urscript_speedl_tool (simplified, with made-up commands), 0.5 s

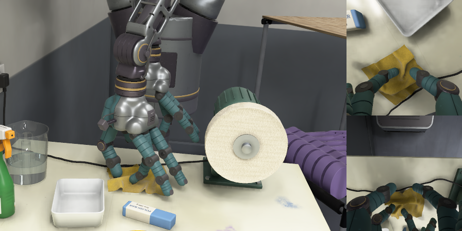R -57 523 1313, 0 100 -6, 100 0 -3, 45, tips 0 -38 232, 37 164 206, 0 35 234, -37 164 207. L -90 578 1159, -1 100 0, -86 -1 51, 29, tips 0 30 231, 37 -160 210, 0 -27 234, -37 -160 210. Camera 1406, 2 33 95, 100 -8 0

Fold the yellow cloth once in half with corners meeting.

right: speedl(in_tool([0.000, 0.000, 0.000, 0.00, 0.00, 0.00]), a=5)
right: rq_move(198)
right: set_thumb([0.000, 0.000, 0.000])
right: set_index([0.000, 0.000, 0.000])
right: set_middle([0.000, 0.000, 0.000])
right: set_ring([0.000, 0.000, 0.000])
left: speedl(in_tool([0.038, -0.014, 0.000, -0.01, -0.01, -0.09]), a=5)
left: rq_move(180)
left: set_thumb([0.000, 0.020, 0.002])
left: set_index([0.000, 0.000, 0.000])
left: set_middle([0.000, -0.021, 0.002])
left: set_ring([0.000, -0.002, -0.003])
